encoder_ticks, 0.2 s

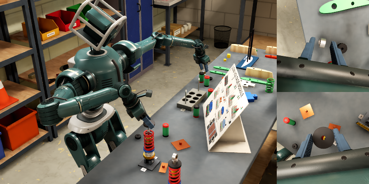R joints 115 62 -102 129 -88 60 25, 418 -148 231, 38 38 -84, 71 -71 0, 51. L joints 94 92 -115 47 -84 56 24, 264 835 58, 12 33 -94, 93 -37 -1, 38. Torso joints 441. Base. Camera 1084 -1223 1067, -49 73 -48, 84 54 -3
3353,2753,885,3519,1048,2734,2327,51,3115,3096,737,2577,1094,2683,2323,38,441,0,0,2048

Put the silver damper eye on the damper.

3344,2767,880,3526,1039,2730,2321,46,3090,3084,713,2565,1139,2651,2312,33,441,0,0,2048
